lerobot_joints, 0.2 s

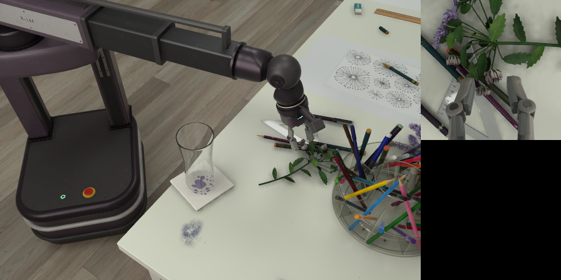R joints -54 174 160 0 -71 35, 568 708 55, 19 26 -95, 34 -92 -18, 32. Torso joints 480. Camera 1181 425 771, -68 7 -73, 16 99 -5
{"j1.pos": -53.8, "j2.pos": 174.4, "j3.pos": 160.3, "j4.pos": -0.1, "j5.pos": -71.3, "j6.pos": 35.1, "grip.pos": 46, "t1.pos": 480.3}

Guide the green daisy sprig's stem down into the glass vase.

{"j1.pos": -53.8, "j2.pos": 174.6, "j3.pos": 160.6, "j4.pos": -0.1, "j5.pos": -71.3, "j6.pos": 35.0, "grip.pos": 0, "t1.pos": 480.3}
